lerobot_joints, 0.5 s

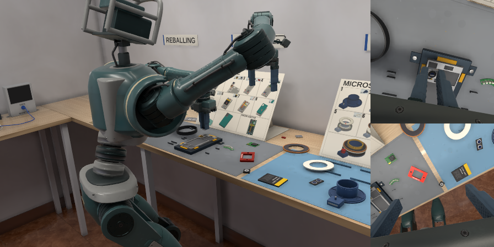R joints 127 38 -105 93 -61 98 -127, 448 -181 1114, 0 0 -100, 0 -100 0, 110. L joints 86 47 -91 117 -94 88 89, 394 165 885, 0 0 -100, 32 -95 0, 16. Torso joints 345. Base. Camera -275 -1151 1380, 38 87 -31, 90 -42 -8
{"right_j1.pos": 127.3, "right_j2.pos": 38.4, "right_j3.pos": -104.5, "right_j4.pos": 92.9, "right_j5.pos": -60.9, "right_j6.pos": 98.1, "right_j7.pos": -127.1, "right_grip.pos": 100, "left_j1.pos": 86.4, "left_j2.pos": 47.0, "left_j3.pos": -91.1, "left_j4.pos": 117.4, "left_j5.pos": -93.7, "left_j6.pos": 87.7, "left_j7.pos": 88.9, "left_grip.pos": 14, "t1.pos": 344.9, "forward.pos": 0.0, "left.pos": 0.0, "turn_left.pos": 0.0}

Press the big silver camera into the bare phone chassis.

{"right_j1.pos": 127.2, "right_j2.pos": 38.4, "right_j3.pos": -104.5, "right_j4.pos": 93.0, "right_j5.pos": -60.9, "right_j6.pos": 98.0, "right_j7.pos": -127.1, "right_grip.pos": 100, "left_j1.pos": 85.5, "left_j2.pos": 46.3, "left_j3.pos": -93.5, "left_j4.pos": 117.0, "left_j5.pos": -95.8, "left_j6.pos": 85.4, "left_j7.pos": 88.7, "left_grip.pos": 0, "t1.pos": 345.3, "forward.pos": 0.0, "left.pos": 0.0, "turn_left.pos": 0.0}
